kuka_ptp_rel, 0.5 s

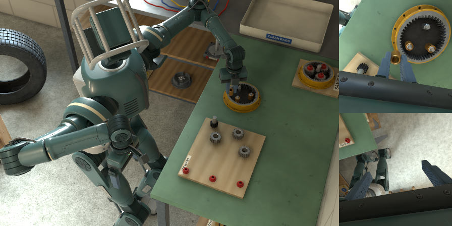R joints 18 118 16 126 -47 99 -141, 260 -325 335, 0 0 -100, 0 -100 0, 110. L joints 93 77 -98 118 -92 85 -15, 379 348 104, 0 0 -100, 83 56 0, 21. Torso joints 409. Base. Camera 730 -944 1500, -29 58 -76, 90 43 -2

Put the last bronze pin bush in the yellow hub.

L: PTP_REL {A1 -3.05, A2 5.10, A3 0.61, A4 -10.91, A5 -0.55, A6 -2.29, A7 -9.91}
L: GRIP(10.4)
